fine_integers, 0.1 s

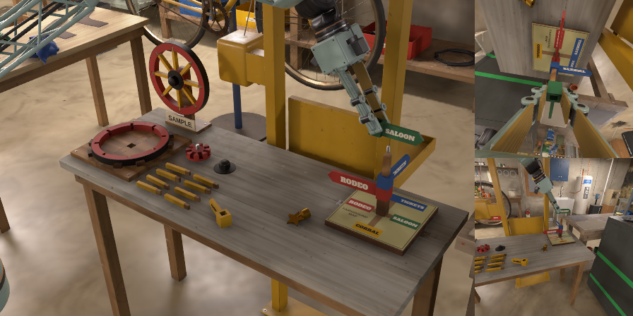R 848 -783 284, 1 -54 -84, 100 5 -2, 31. Base. Camera -330 -1364 970, 64 57 -52, 64 -76 -5
84762,-78309,28425,18466,19448,-5649,3072,0,0,0

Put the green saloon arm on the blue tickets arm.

84145,-81377,28213,18461,19125,-5670,2007,-2,2,0
